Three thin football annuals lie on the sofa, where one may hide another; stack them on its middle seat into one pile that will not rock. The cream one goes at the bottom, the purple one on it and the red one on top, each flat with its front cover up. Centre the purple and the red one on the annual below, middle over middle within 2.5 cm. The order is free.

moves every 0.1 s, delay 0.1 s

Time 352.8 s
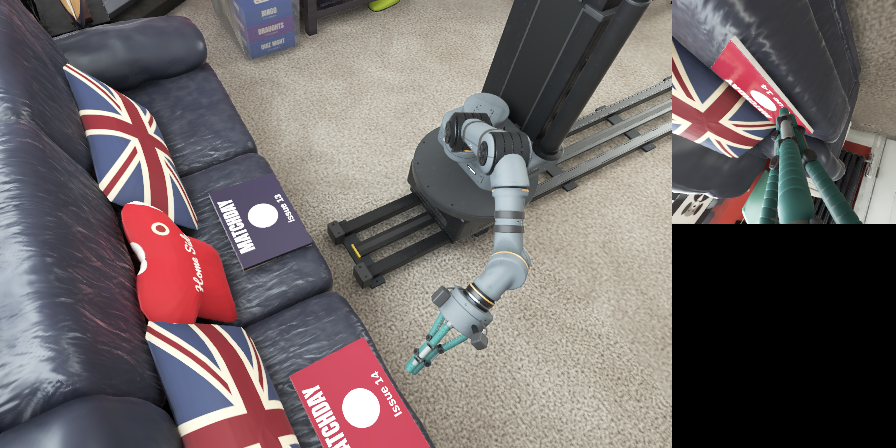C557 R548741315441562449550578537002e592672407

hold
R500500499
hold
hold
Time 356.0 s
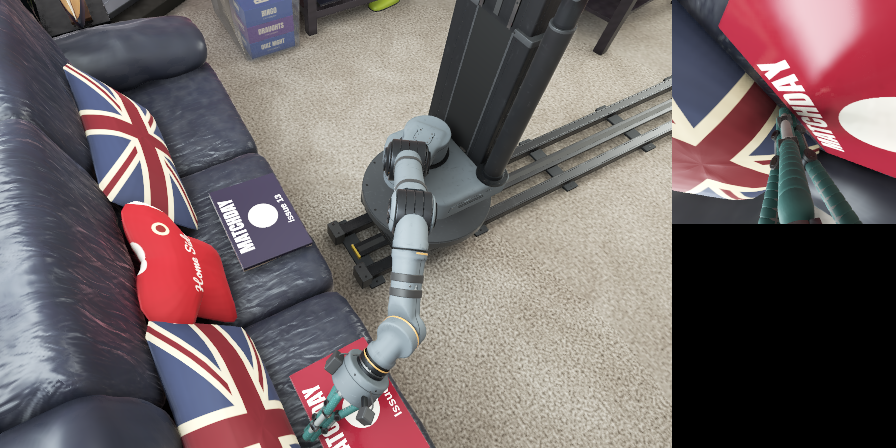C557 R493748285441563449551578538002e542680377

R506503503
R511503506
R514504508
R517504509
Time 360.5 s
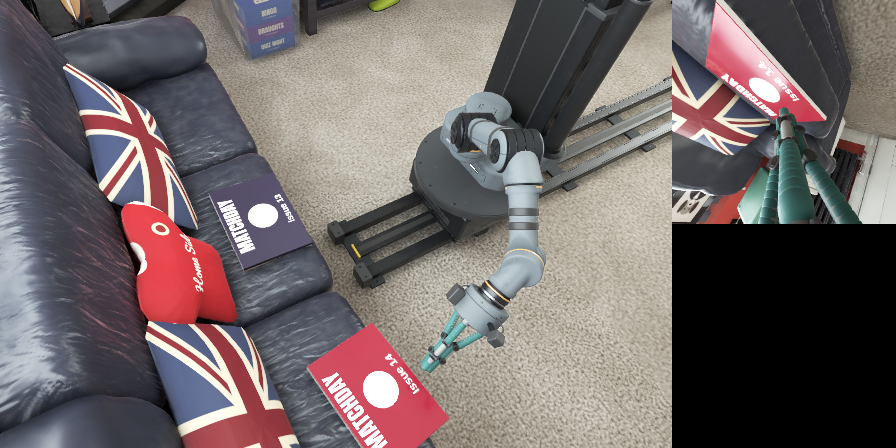C557 R555741318440562449550578537002e598670409

R500510506493501510500
R500512507492501513500
R500512508491502514500
R502513507490502514500
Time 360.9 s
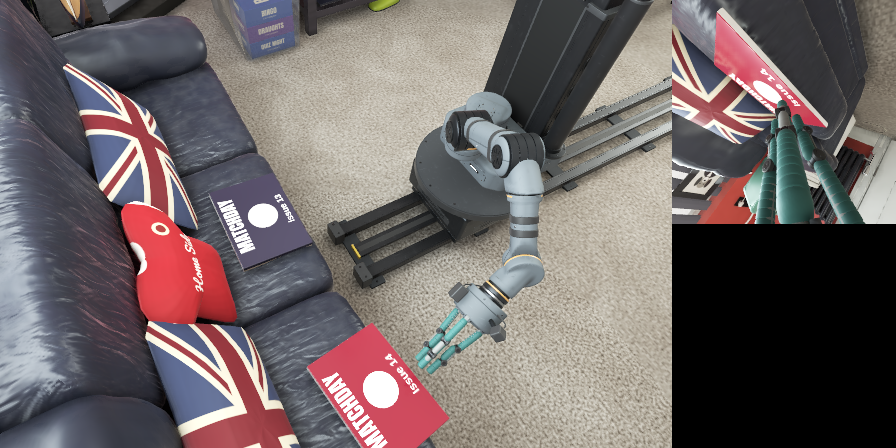C557 R555745321432547444538588529030e600674409

R501513507490501514500
R501513508490501514500
R500514507490501514500
R499516503490501514500
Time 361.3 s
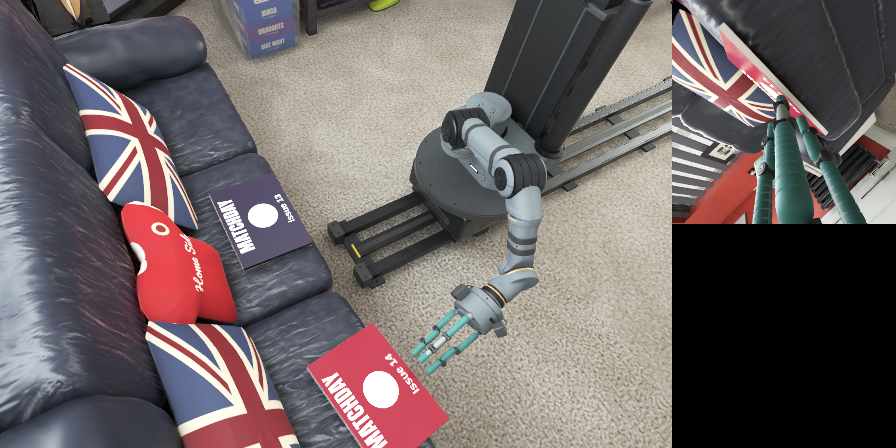C557 R556750324423523440518597514042e605687404

R497517501490502514500
R497518500490502514500
R497517499491501513500
R495513497493501510500
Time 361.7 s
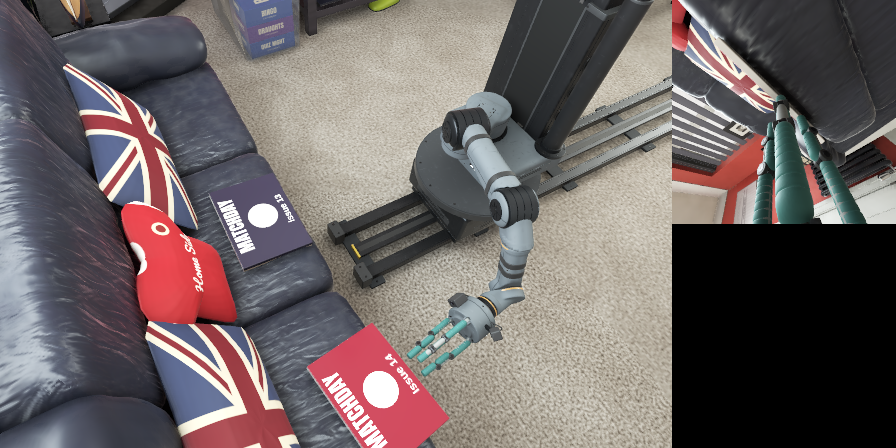C557 R555757325420497440497600499042e607709399

R493508496496500506500
R490502494498500503500
R487499491
R487498490
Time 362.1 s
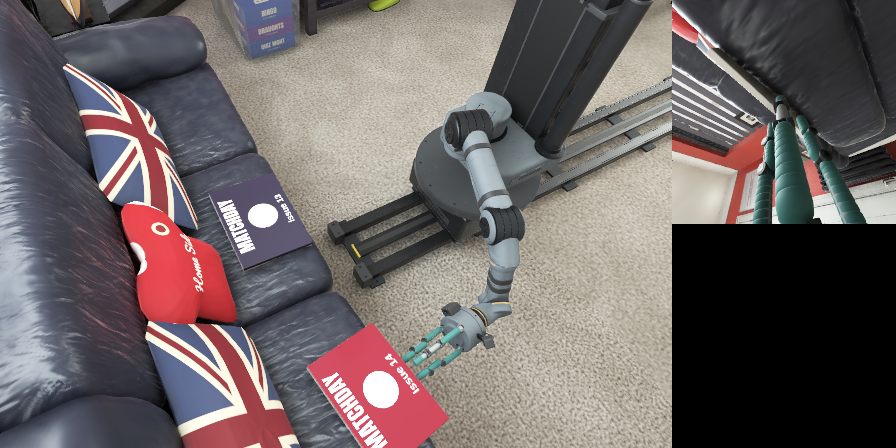C557 R552761323420484442486599491042e605724397

R486497490
R488497491
R491498493
R495499496
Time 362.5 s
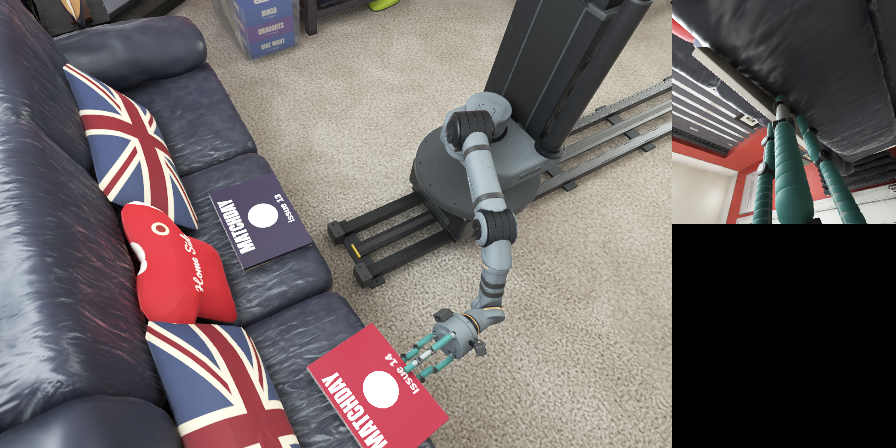C557 R546760319420484442486599491042e601725397

hold
hold
R500500500500499500460
R500500500500499500460
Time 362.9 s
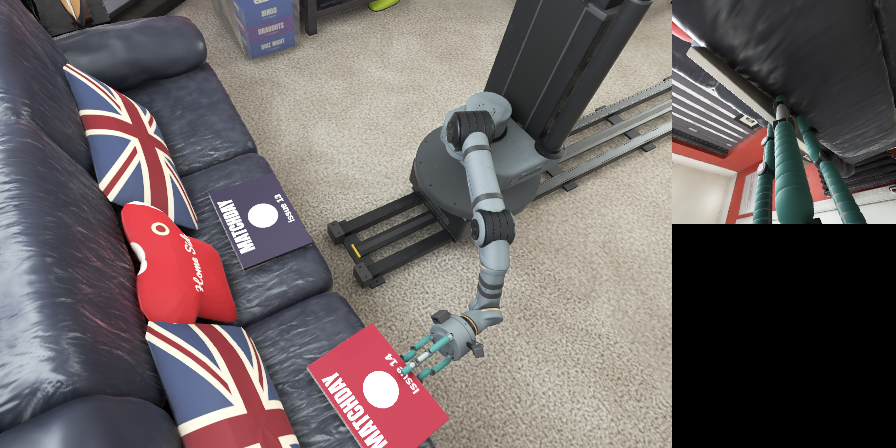C557 R545760318420484442486599492042e600725396

R500500499500500500460
hold
hold
hold
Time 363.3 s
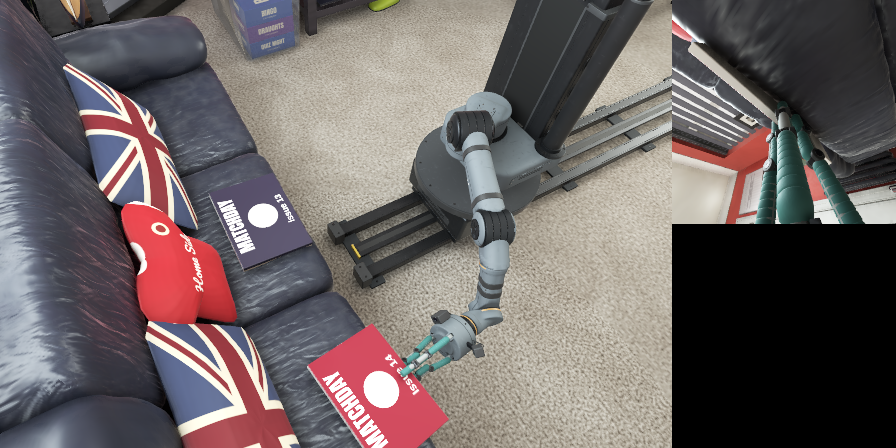C557 R545759318421483442486599491021e600725396

hold
hold
hold
hold
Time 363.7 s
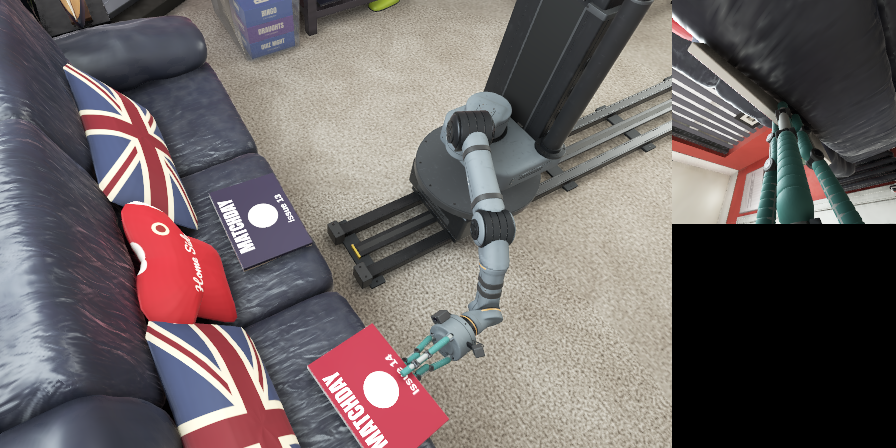C557 R545759317421483442485598491020e600725397

hold
hold
R499497502
R498490503
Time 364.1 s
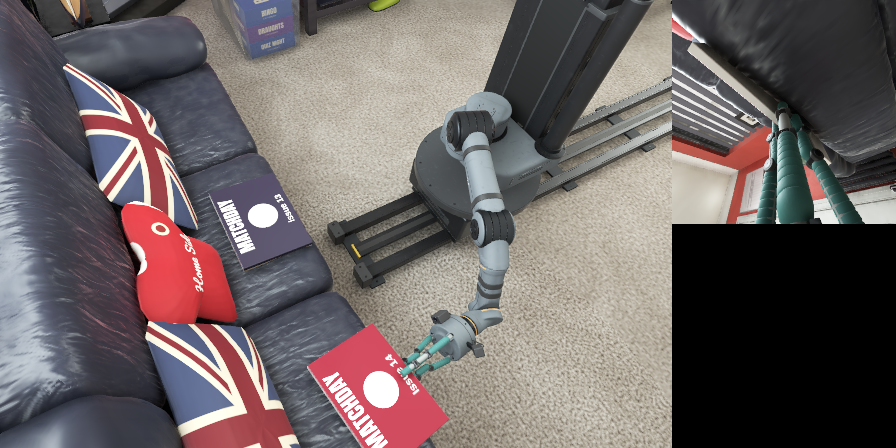C557 R545759318421483442485598491020e600725397

R497475504
R496461506
R492461515
R486469524499501501500
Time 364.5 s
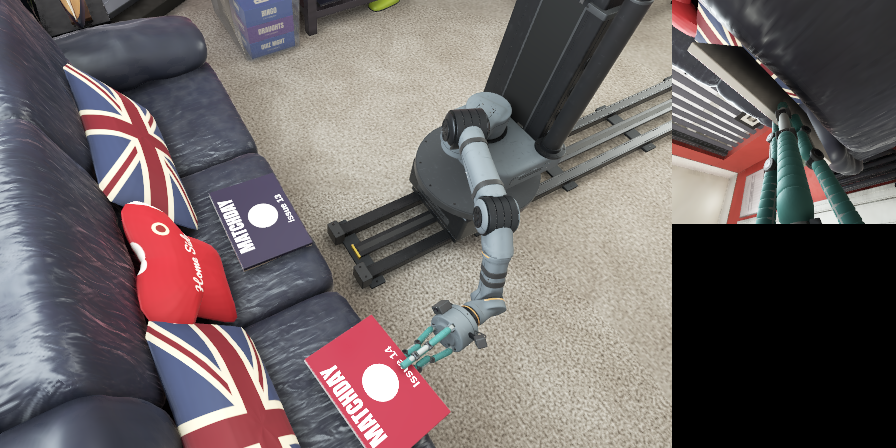C557 R543748320421486441488599493020e598713398

R480482534499502501500
R476492541499503501500
R474498544499503501500
R474498544499503501500
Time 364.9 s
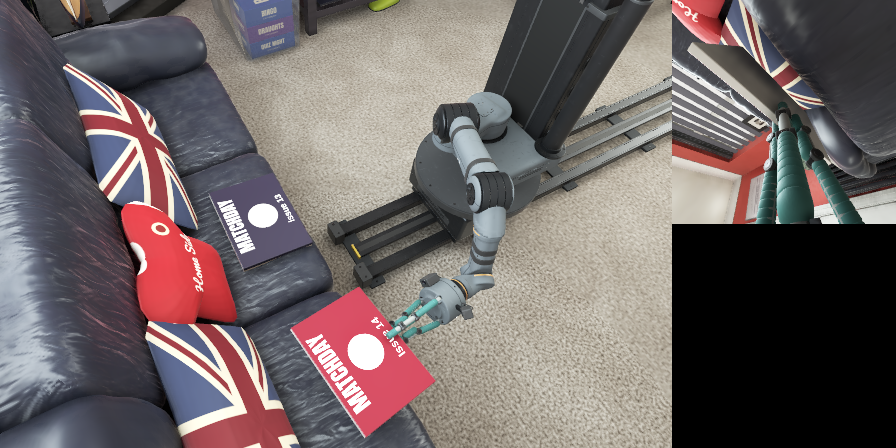C557 R535742336420487442488599493020e592700405

R474499545499503501500
R475499545499503500500
R475500545500504500500
R474499545e481496515
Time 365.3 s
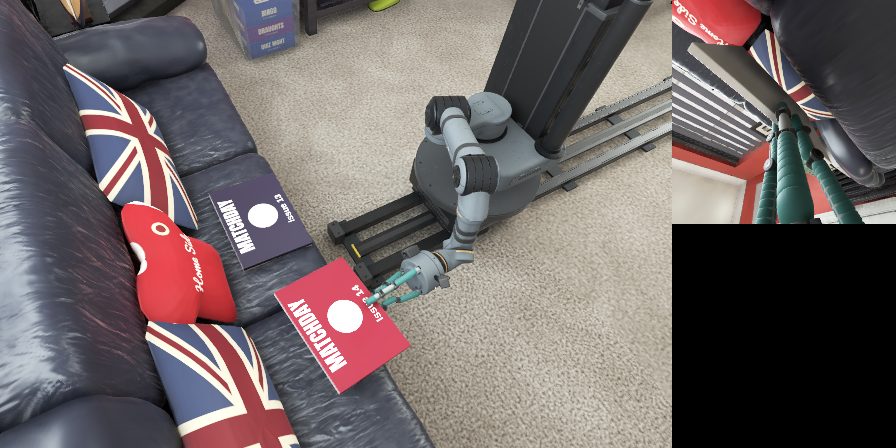C557 R522741358417488445490599494020e582694415

R474499545499503501500e481497513
R474500545499503500500e480497515
R474500544500503500500
R473498545499503501500
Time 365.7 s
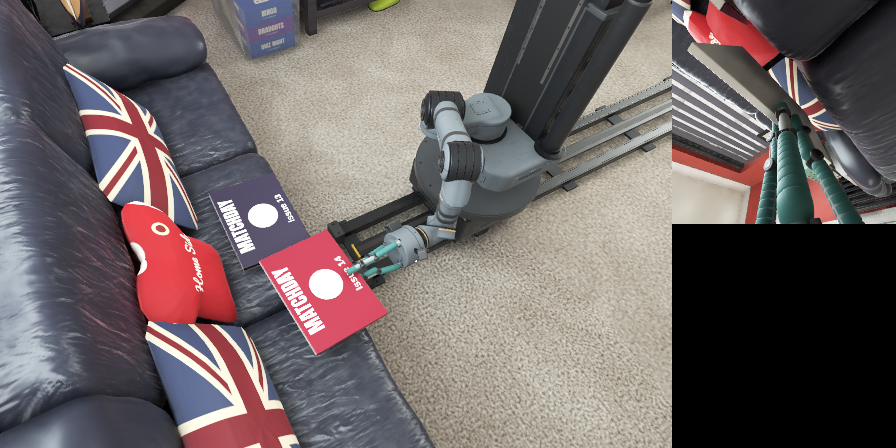C557 R513742376416489447491599495020e576691420

R474500545499503501500
R474500545500503500500
R475499545500503500500
R475499545499503500500
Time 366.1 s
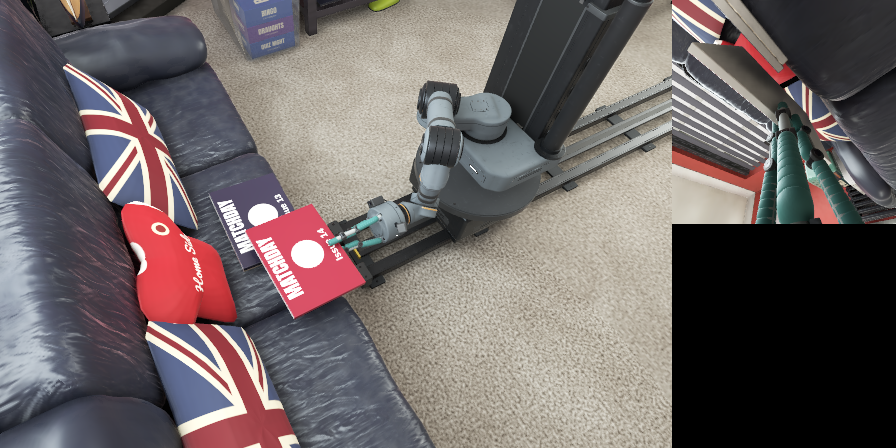C557 R501742396414491449492600495020e566690431

R475499545499503501500e474503525
R474499545500503501500e474502530
R474500545500503500500e475501536
R476501544500503500500
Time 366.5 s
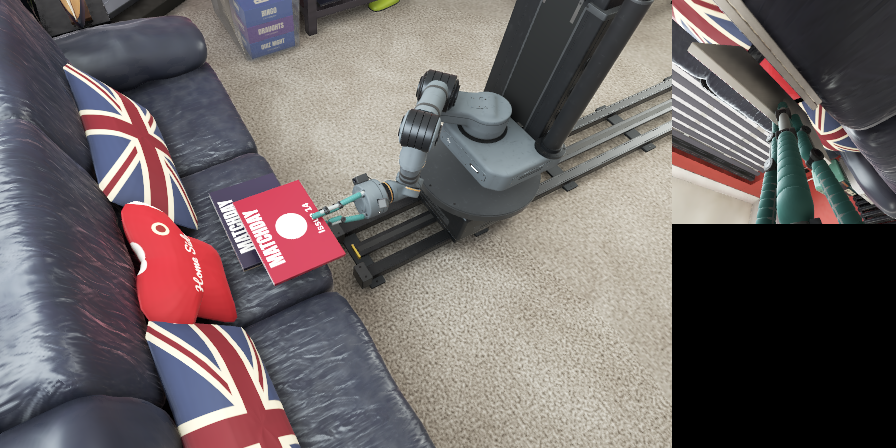C557 R490742416412491453492600496020e554690444

R479507537
R483514530499502501500
R489514521
R494510512
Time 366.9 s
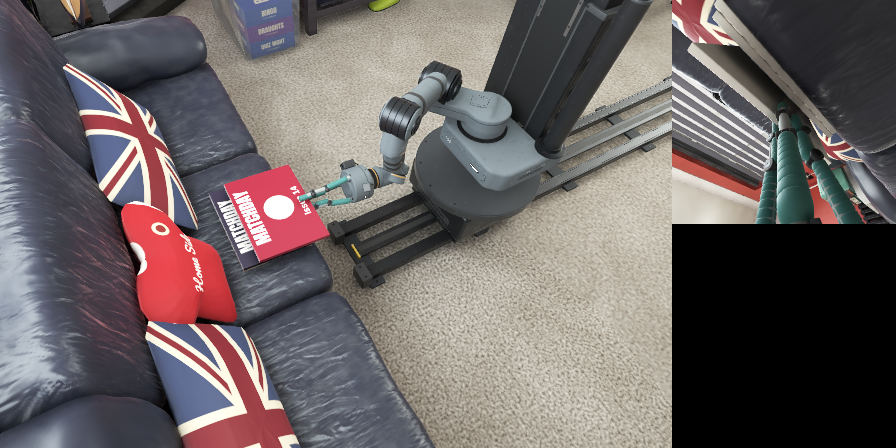C557 R482747432411491455493600495020e543695459

R497504505500500501500
R499500501e505499513
Re507498512
Re507498511
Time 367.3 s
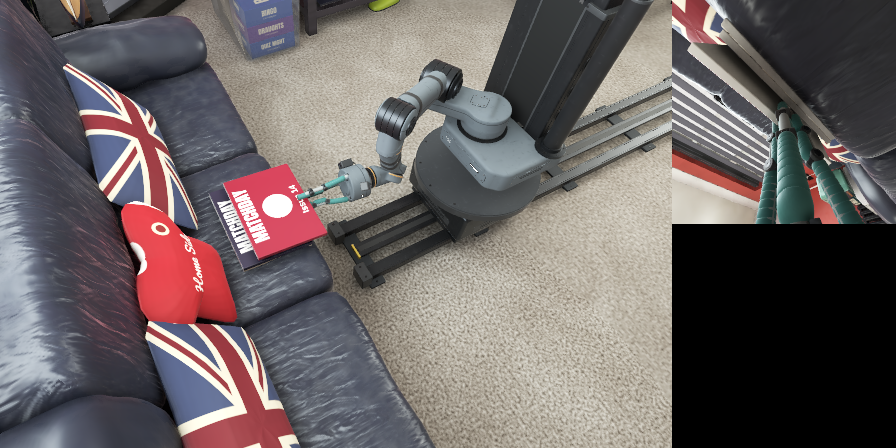C557 R481748433411492455493600496020e542696460

hold
Re507499512
Re507499512
R500502500
R500504500
R500505500
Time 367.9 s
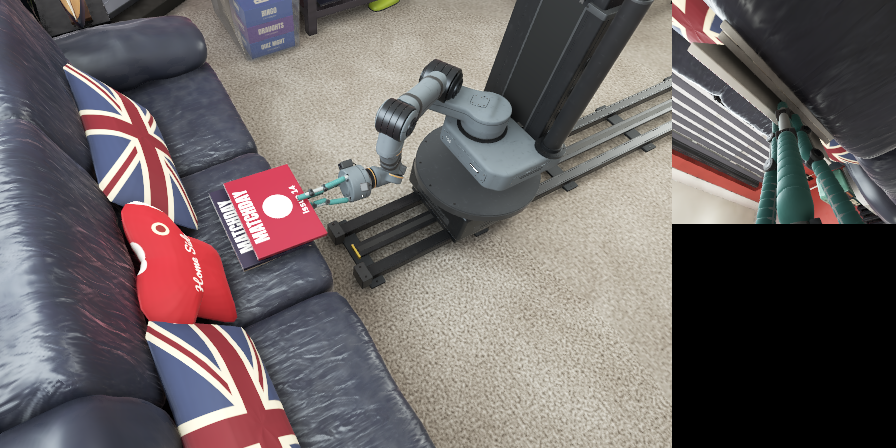C557 R481749433411492455493600496020e542697460

R500505500500499500516
R500504500
Re510501513
Re510501512
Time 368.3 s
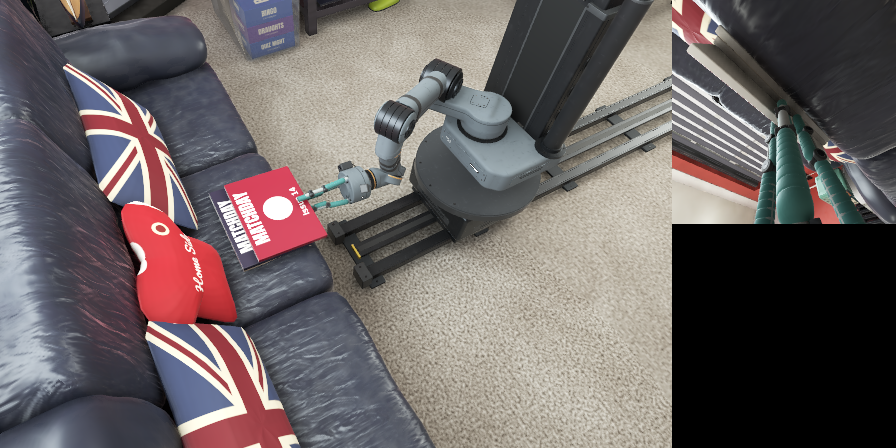C557 R481751433411492454493600496031e541699460

Re511499513
R505500502
R511501505
R517501509
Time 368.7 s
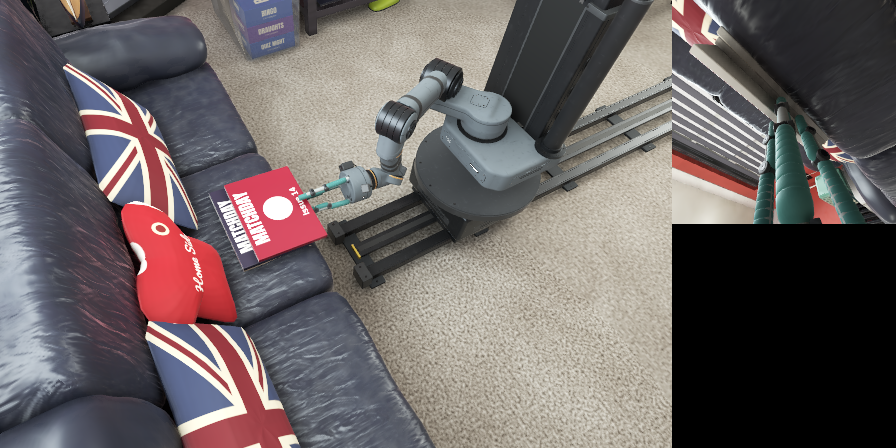C557 R482751434411492454493600496036e542699460

R520501510500500500504
R514497507501500497500
R505493503503501495500e516475518
R500491501504501494500
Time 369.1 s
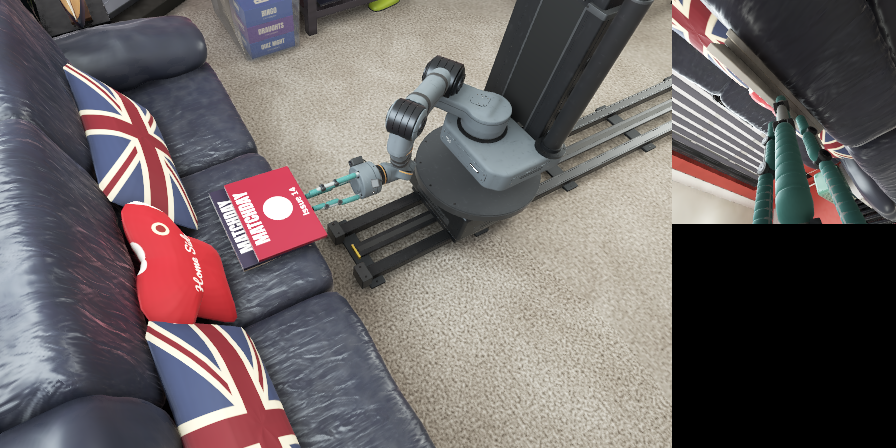C557 R489751437411495454496600497040e549698462

R498490499503500493500
R492494495502499495500
R487497494
R485499492
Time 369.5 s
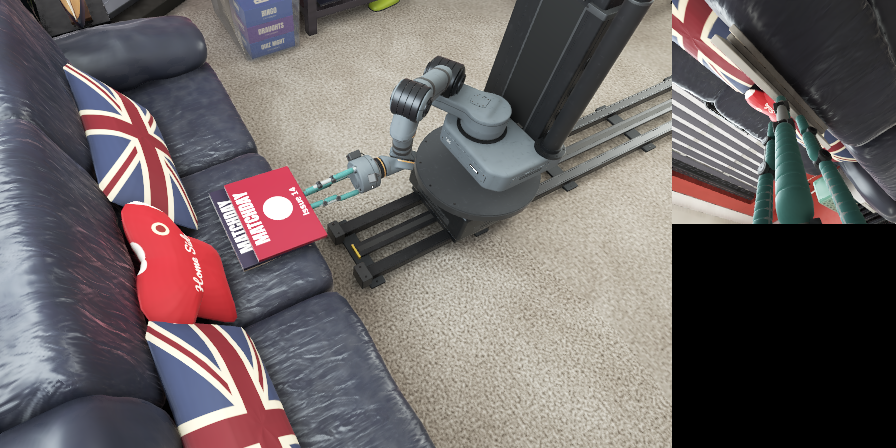C557 R486747436411503454503600501040e549686466

R484498491500500500500
R483498492
R484498493
R486498493
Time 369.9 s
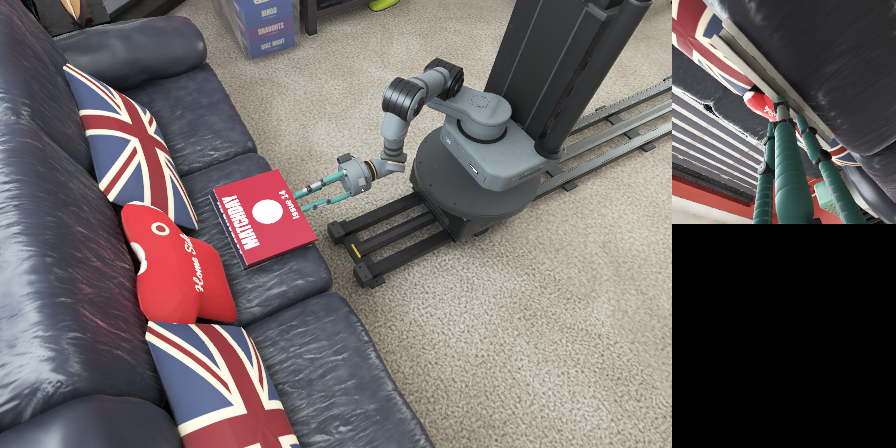C557 R480747432411503454503600501040e545685466

R490499494
R494499497
Re497500497
hold
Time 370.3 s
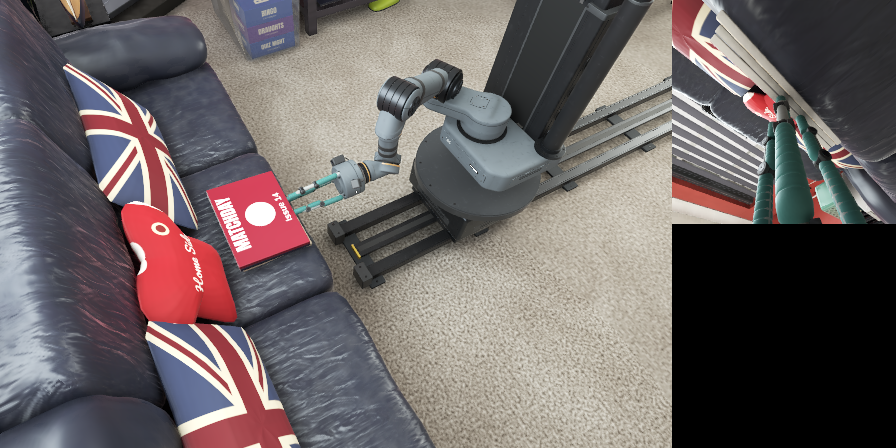C557 R476746430411503454503600501040e542685466

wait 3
R499501500
hold
hold
R504499503
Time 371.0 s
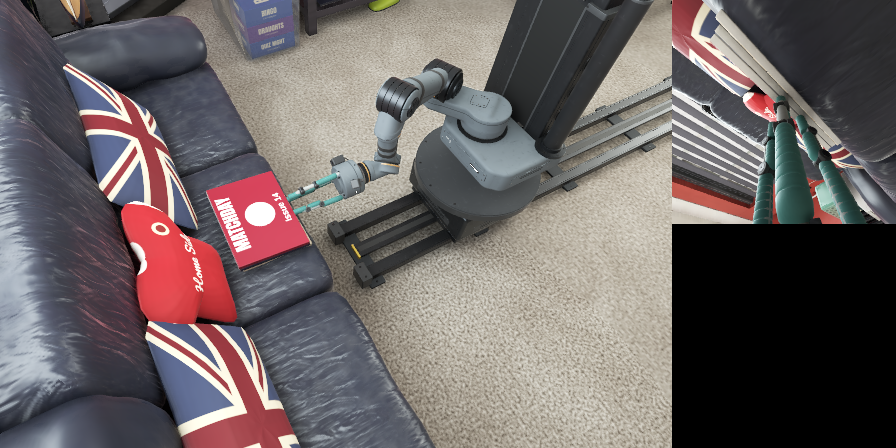C557 R476746430411503454503600501040e542685465

R510496506500500500530
R517489509
R522482511
R522475511
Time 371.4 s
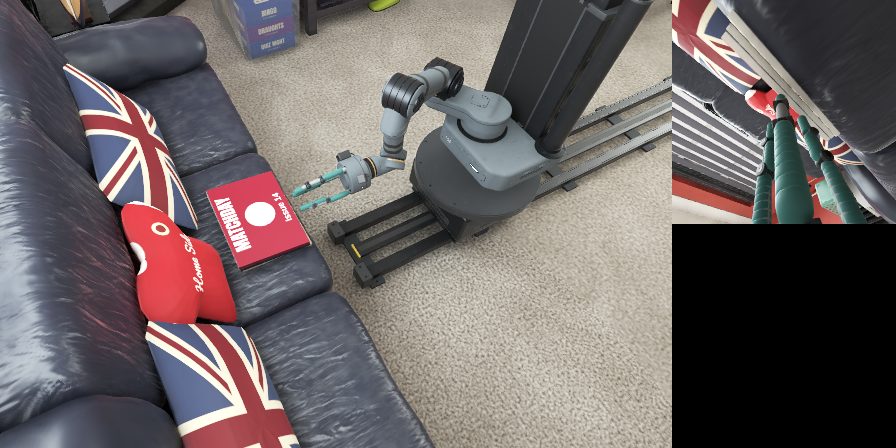C557 R481743434411503454503600501049e545683467

R518471509e525470517
R512476506e521477518
R507485504e513487513
R503493501
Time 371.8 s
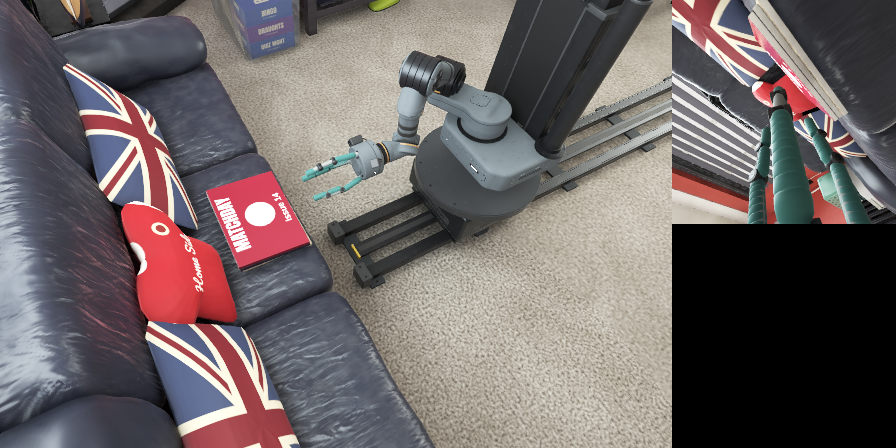C557 R489732437411504454503600501070e555672473

hold
hold
hold
hold
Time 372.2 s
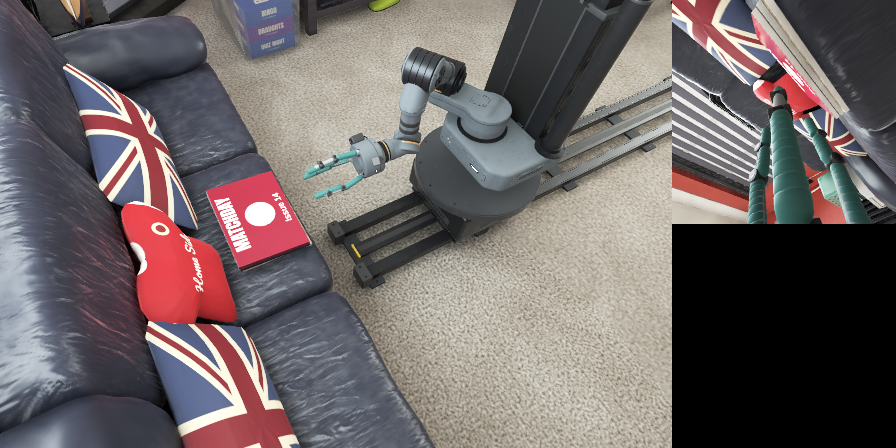C557 R489731437411503454503600501070e556670474

hold
hold
hold
hold
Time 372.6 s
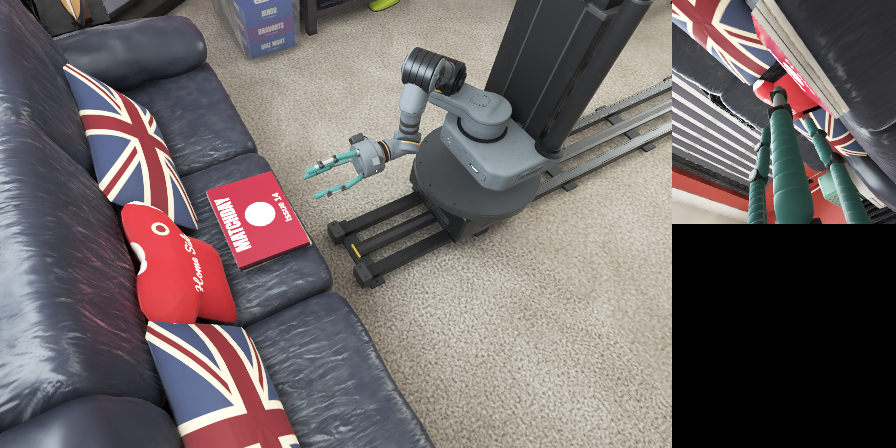C557 R489731437411503454503600501070e556670474

hold
hold
hold
hold
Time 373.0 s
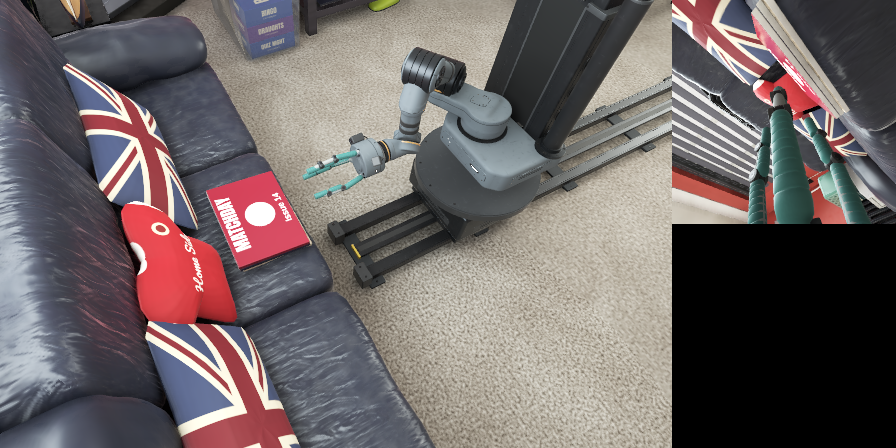C557 R489731437411503454503600501070e556670474

done
